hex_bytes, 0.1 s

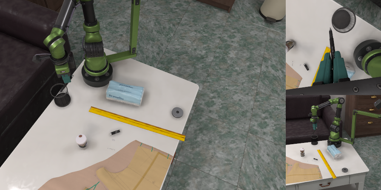R -259 855 611, 2 100 -1, -27 1 96, 9. Camera 1091, 7 84 54, 100 -8 0

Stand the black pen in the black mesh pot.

86483F7C580A77F8C9FFF
